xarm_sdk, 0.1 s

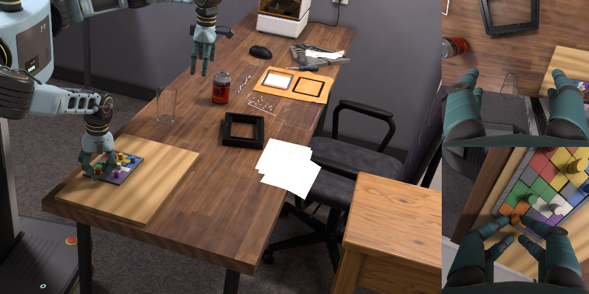R 362 -161 788, 0 0 -100, 89 46 0, 18, tips 18 -17 130, 19 17 131, -19 12 131, -19 -10 131. L 561 247 990, 0 0 -100, 0 -100 0, 112, tips 19 66 131, 19 -66 131, -19 -66 131, -19 66 131. Base. Camera 839 -1372 1659, -10 85 -51, 98 17 9
right.set_servo_cartesian([361.5, -161.4, 787.9, -179.9, 0.0, 117.2])
right.set_gripper_position(134)
right.move_thumb(18.4, -17.1, 130.4)
right.move_index(18.6, 16.7, 130.6)
right.move_middle(-18.6, 12.0, 130.9)
right.move_ring(-18.6, -9.9, 130.8)
left.set_servo_cartesian([561.2, 246.6, 989.9, -180.0, 0.1, 0.0])
left.set_gripper_position(850)
left.move_thumb(18.6, 66.1, 131.1)
left.move_index(18.6, -66.1, 131.1)
left.move_middle(-18.6, -66.1, 131.1)
left.move_ring(-18.6, 66.1, 131.0)
base.move(0.0, 0.0, 0.0)

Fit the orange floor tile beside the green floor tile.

right.set_servo_cartesian([361.7, -161.4, 788.1, -179.9, 0.1, 117.2])
right.set_gripper_position(390)
right.move_thumb(18.4, -33.1, 130.4)
right.move_index(18.6, 32.7, 130.6)
right.move_middle(-18.6, 32.3, 130.8)
right.move_ring(-18.6, -32.7, 130.7)
left.set_servo_cartesian([561.1, 246.5, 990.1, -180.0, 0.1, 0.0])
